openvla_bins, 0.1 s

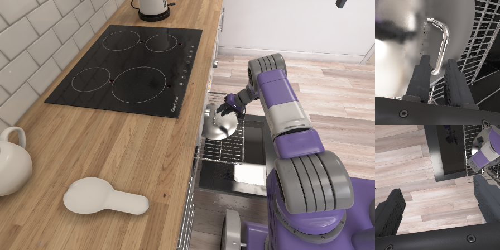R 423 -293 477, 4 61 79, -98 -12 15, 94. L 174 -69 1046, -55 37 75, -81 -46 -37, 22. Camera 1426, -4 -61 -79

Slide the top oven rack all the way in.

128 128 128 128 128 128 255 141 131 128 137 126 119 40
